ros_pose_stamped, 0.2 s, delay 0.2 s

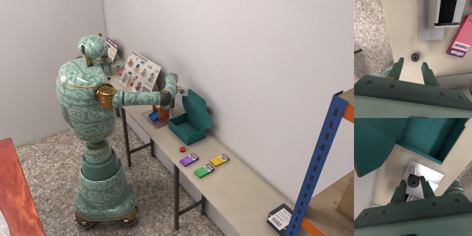R 525 -162 137, 0 0 -100, -80 -60 0, 37. L 381 658 71, 1 -1 -100, 96 -27 1, 47. Base. Camera -443 -1697 1344, 44 68 -59, 84 -55 0
right_pose: {position: {x: 0.5249, y: -0.1620, z: 0.1366}, orientation: {x: -0.896, y: 0.445, z: -0.001, w: 0.001}}
right_gripper: {position: 0.0371}
left_pose: {position: {x: 0.3815, y: 0.6577, z: 0.0714}, orientation: {x: 0.797, y: 0.604, z: 0.002, w: 0.007}}
left_gripper: {position: 0.0471}
base: {forward: 0.0000, left: 0.0000, turn_left: 0.000}

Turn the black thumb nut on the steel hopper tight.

right_pose: {position: {x: 0.5252, y: -0.1626, z: 0.1366}, orientation: {x: -0.969, y: 0.247, z: 0.000, w: 0.005}}
left_pose: {position: {x: 0.3815, y: 0.6572, z: 0.0717}, orientation: {x: 0.797, y: 0.604, z: 0.002, w: 0.007}}
